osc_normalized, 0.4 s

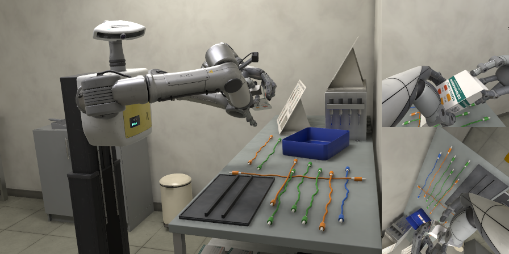R 629 -126 381, 5 100 -7, 13 -8 -99, 64, tips 15 27 134, 25 64 135, 5 150 123, -11 65 131. L 620 -39 352, 20 -47 -86, -98 -9 -18, 63, tips 12 -10 134, 27 -89 135, 8 -89 135, -11 -46 60. Base. Camera 945 -1412 563, -38 90 -21, 92 37 -7

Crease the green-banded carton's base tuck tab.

[-0.001, 0.035, -0.046, 0.000, 0.000, 0.000, -0.19, 0.000, 0.000, 0.000, 0.000, 0.000, 0.000, 0.000, 0.000, 0.000, 0.000, 0.000, 0.000, 0.003, 0.002, -0.001, 0.000, 0.000, 0.000, 0.08, 0.000, 0.000, 0.000, 0.000, 0.000, 0.000, 0.000, 0.000, 0.000, 0.000, 0.000, 0.000, 0.000, 0.000, 0.000]
